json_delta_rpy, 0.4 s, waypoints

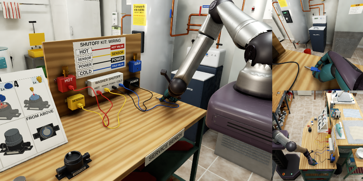R 538 -216 14, 65 2 -76, 3 -100 0, 3, tips 16 32 125, 16 58 126, 6 43 74, -10 41 66, -22 39 59. Base. Camera -41 624 467, 64 -68 -37, -72 -69 2

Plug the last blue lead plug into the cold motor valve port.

{"arm": {"position": {"x": 0.1, "y": 0.4, "z": 9.2}, "rotation": {"roll": 0.1, "pitch": 0.2, "yaw": 0.0}, "grip": 0.00, "thumb": {"thumb_x": 0.5, "thumb_y": 17.5, "thumb_z": -6.2}, "index": {"index_x": 2.9, "index_y": -18.1, "index_z": -7.5}, "middle": {"middle_x": 0.5, "middle_y": 0.0, "middle_z": -2.5}, "ring": {"ring_x": 0.0, "ring_y": 0.0, "ring_z": -2.5}, "little": {"little_x": 1.0, "little_y": 0.0, "little_z": -2.0}}, "base": {"forward": 0.1, "left": 0.1, "turn_left": 0.0}}
